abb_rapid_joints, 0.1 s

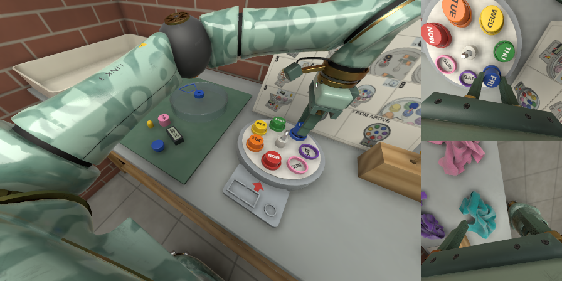R joints 43 139 -23 100 -80 110 -136, 360 -524 218, 0 0 -100, -100 -1 0, 110. L joints 122 2 -88 68 -120 119 -55, 590 -25 75, 0 0 -100, 99 15 -1, 34. Torso joints 128. Base. Head 32 50. Camera 237 40 332, 54 34 -77, 53 -85 0
T_ROB_R: MoveAbsJ [43.3,139.4,-22.8,100.1,-79.9,109.7,-135.8], vmax, fine, tool0;
T_ROB_R: g_MoveTo 110.0;
T_ROB_L: MoveAbsJ [121.8,2.5,-88.1,68.3,-120.0,118.7,-54.8], vmax, fine, tool0;
T_ROB_L: g_MoveTo 34.0;
Set_torso [128.3];
Set_base [0.0,0.0,0.0];
Set_head [31.9,50.1];

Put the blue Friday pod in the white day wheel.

T_ROB_L: MoveAbsJ [120.9,2.6,-88.2,68.8,-120.3,117.9,-54.0], vmax, fine, tool0;
T_ROB_L: g_MoveTo 32.0;
Set_base [0.2,0.1,0.0];
